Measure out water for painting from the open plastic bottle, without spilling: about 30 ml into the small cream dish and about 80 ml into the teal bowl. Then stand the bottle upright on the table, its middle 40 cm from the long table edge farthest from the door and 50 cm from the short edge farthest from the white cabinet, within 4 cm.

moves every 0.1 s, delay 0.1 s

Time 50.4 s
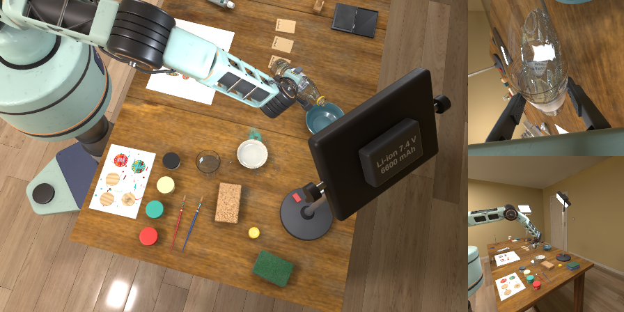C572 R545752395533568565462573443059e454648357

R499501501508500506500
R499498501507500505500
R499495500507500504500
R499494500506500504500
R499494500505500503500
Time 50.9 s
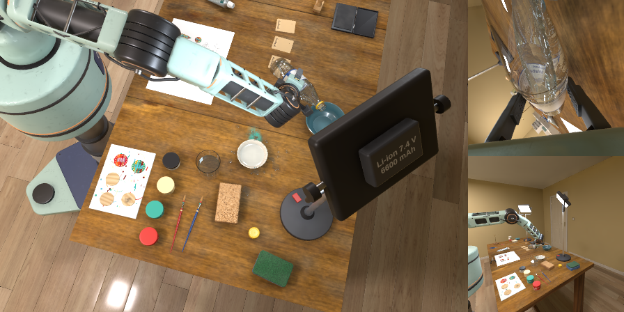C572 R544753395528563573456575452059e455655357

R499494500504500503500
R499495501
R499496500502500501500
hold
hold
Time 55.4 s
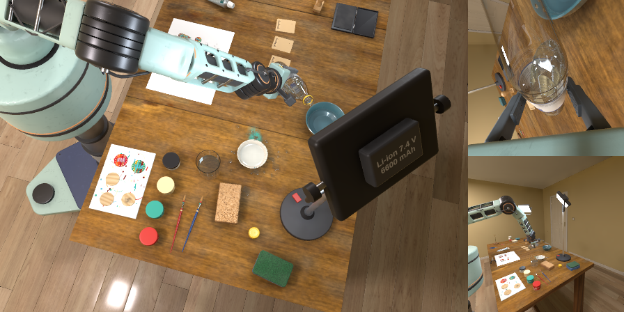C572 R540748389555573540455566440059e444635344

R481498481501523500500
R481498481501523500500
R481497480501523500500
R481498481501522500500
R481498482501522500500
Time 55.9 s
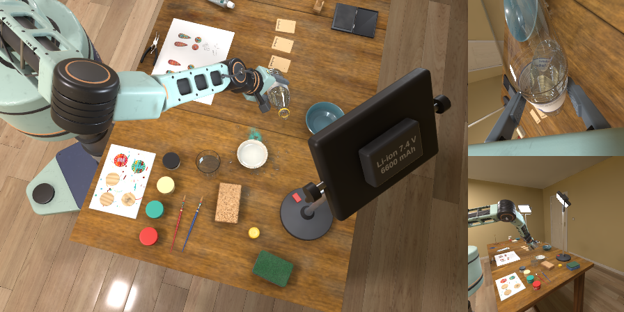C572 R531747381564574520437566459059e430648324

R483499484501519499500
R486499487501516499500
R490500492501511499500
R494500495501506500500
R497500498501503500500
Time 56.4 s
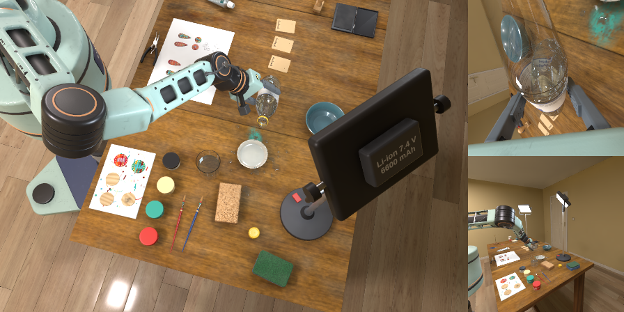C572 R525747375568573503429567478059e424656317

R499499499
hold
hold
R500497500499499499500
R499495499497499500500
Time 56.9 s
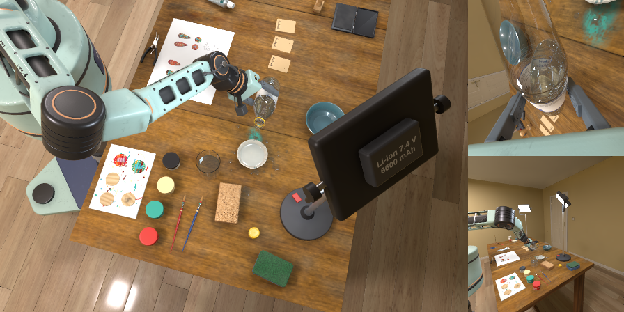C572 R524748374568574502428567481059e423657316

R498492499493498500500
R497489498489497501500
R496486498485496501500
R495484497482495502500
R494484496480495502500
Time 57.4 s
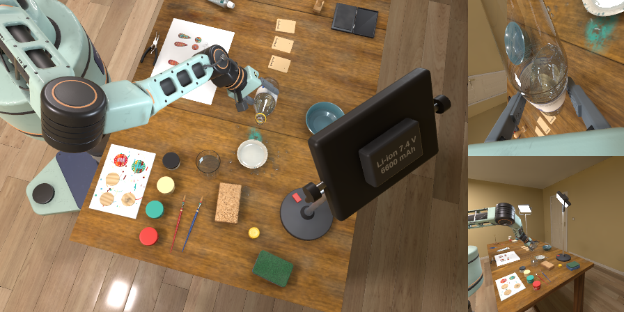C572 R523745373567574495428563471059e426651319

R495485496479495502500
R495489496479495502500
R495491496479494502500e515482522
R495494496478494502500e515486521
R495496496478494502500
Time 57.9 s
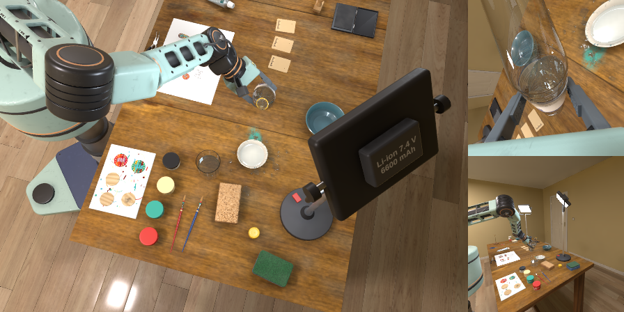C572 R521740372566572478430549448059e432639328

R495497496478494502500
R496497497479494502500
R496496497479494501500
R496496497479495501500
R495499497479495502500e516499524
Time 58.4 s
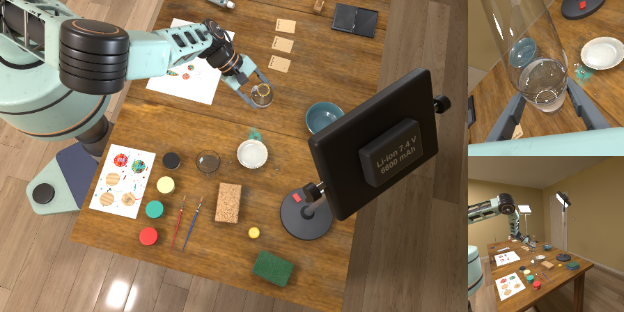C572 R520738370566565462434526430059e439634338

R496501497480495502500e515502522
R496505498483496501500e513507516
R496509498487496501500
R497514499492498500500
R497516499495499500500
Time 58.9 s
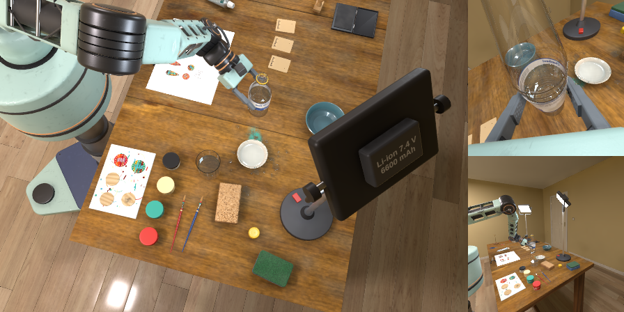C572 R518740369568554451439504421059e445635346

R498515500
R499511500
R499507500
R499504500
hold
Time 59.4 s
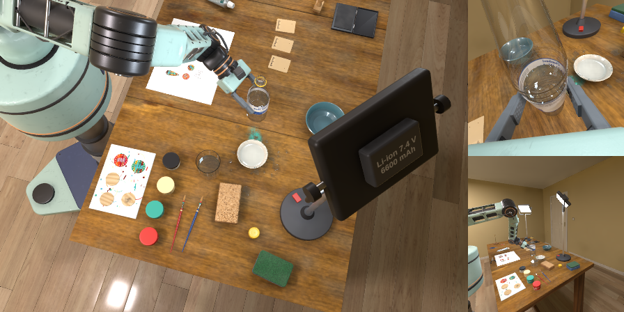C572 R517746369568552449440501420059e448640348

hold
R500499500
hold
hold
hold
